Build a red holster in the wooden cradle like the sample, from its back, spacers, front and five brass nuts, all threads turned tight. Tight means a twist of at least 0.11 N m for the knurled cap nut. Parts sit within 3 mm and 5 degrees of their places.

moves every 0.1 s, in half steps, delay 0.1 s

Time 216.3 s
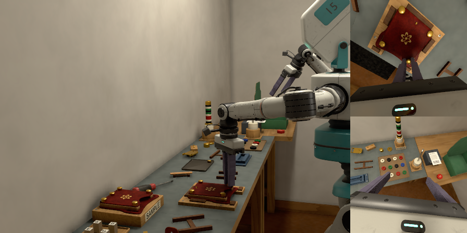C510 R636558750457582538566500575128e718552745 L544620570500600500469500595016e586541510

L501500499500604500500e500508500
L501500499500602500500
L501500499500604500500
L500500500500604500500
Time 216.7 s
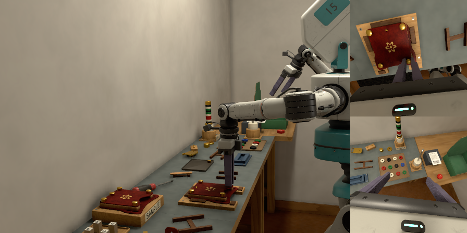C510 R636558750457582538566500575128e718552745 L544620571500600500546500589017e587542509

L500500500499604501500
L500500500499606501500
L500500500500606500500
L501500501500604500500
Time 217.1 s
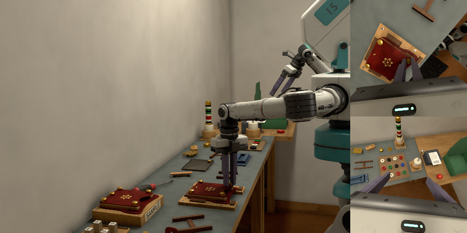C510 R636558750457582538566500575128e718552745 L544620570499600500596501530017e586541509

L501500501500604500500
L501500501499606499500
L501500501499600499500
L500500500500562500500
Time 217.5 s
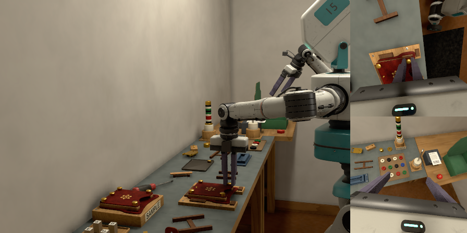C510 R636558750457582538566500575128e718552745 L544620570500600500588500453017e586541510

hold
L500500500500504500500
hold
L500500500500508500500
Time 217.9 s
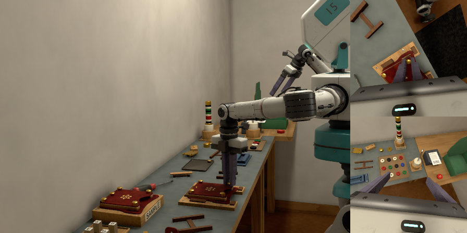C510 R636558750457582538566500575128e718552745 L544620571500600500572500431017e586541510

L500500500500544500500
L500500500500584500500
L500500500500600500500
L500500500500596500500
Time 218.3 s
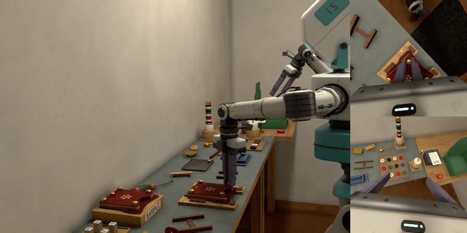C510 R636558750457582538566500575128e718552745 L544620571500600500546500411017e586541510

L500500500500560500500
L500500500499522501500
hold
hold
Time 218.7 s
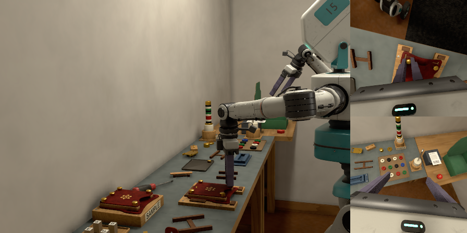C510 R636558750457582538566500575128e718552745 L544620571500600500502500400017e586541510

L500500500500500500513
hold
hold
hold
L500496500500498500500e499506501
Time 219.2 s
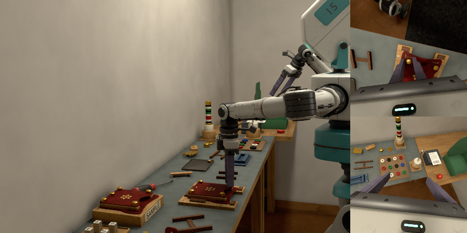C510 R636558750457582538566500575128e718552745 L544620571499600500502500400030e586541510

L500476503500486500500e500506500
L500456508500472500500e499508499
L497458530500462500500
L495472555501458499500
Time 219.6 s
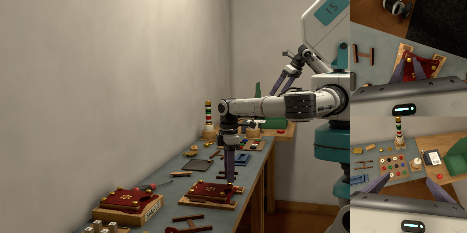C510 R636558750457582538566500575128e718552745 L544615571499600500513500401030e586542509

L493486572500454497500
L490494581499452499500
L489498588500448500500
L490500592501444501500
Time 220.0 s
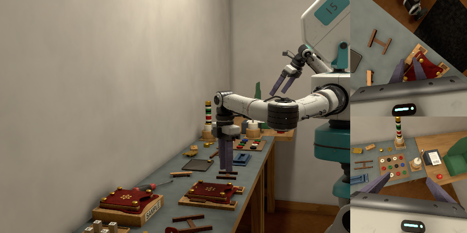C510 R636558750457582538566500575128e718552745 L543611586500600499546499411030e574550519

L489502597501440501500
L489502599500438500500
L489502599500438500500
L489500602500440500500
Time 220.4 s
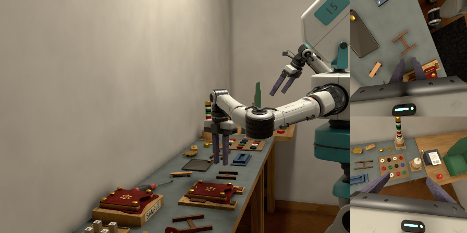C510 R636558750457582538566500575128e718552745 L540611608500600499580499441030e562559538

L489500602501440501500e469510597
L489500602501438501500e475490591
L489500599501440501500e482484587
L489500594501442501500e489490588
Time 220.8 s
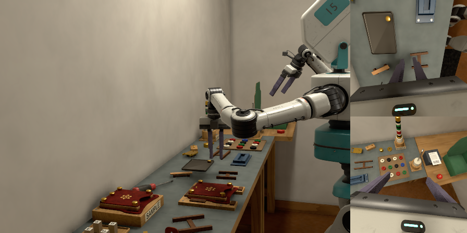C510 R636558750457582538566500575128e718552745 L538611631500600499599499484030e555562560

L489500588501444501500
L490500584501448501500
L491502580501454501500
L493504572501458501500
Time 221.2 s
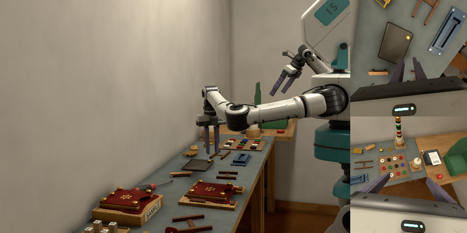C510 R636558750457582538566500575128e718552745 L536611651500600499596500527030e554560580

L492506564501460501500
L493510557501464501500
L496524540500468500500
L497534521500472500500
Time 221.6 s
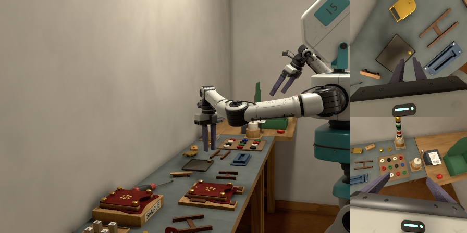C510 R636558750457582538566500575128e718552745 L534613666500600500584500555030e557559596

L499524507501484501500
hold
hold
L500500500500500500500
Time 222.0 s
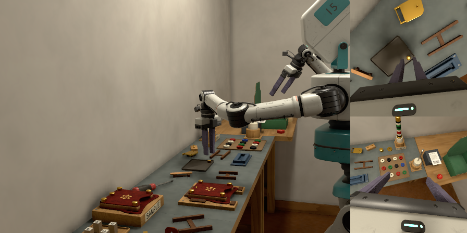C510 R636558750457582538566500575128e718552745 L534617668500600500575500566030e558561598

hold
L500502500
L499514501500498500500
L499528501500496500500
L499532499
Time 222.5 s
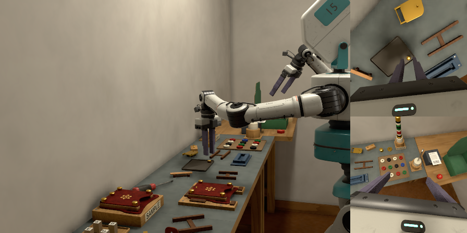C510 R636558750457582538566500575128e718552745 L534618669500600500575500566030e558561598

L500528500
L500522500
L500518500
L500510500
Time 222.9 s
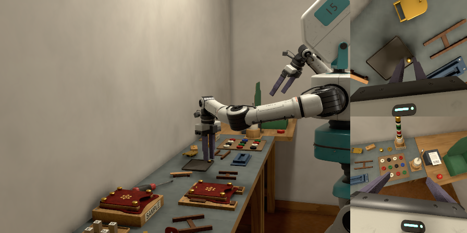C510 R636558750457582538566500575128e718552745 L534625668500600500574500567030e559564598

hold
hold
L500500500500498500478
hold
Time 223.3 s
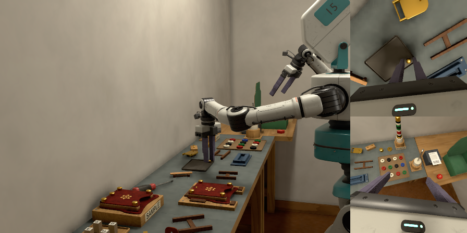C510 R636558750457582538566500575128e718552745 L534626668500600500574500567030e559565598

L500500500500500500500
hold
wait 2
L500496500500498500500
L500472500500480500500
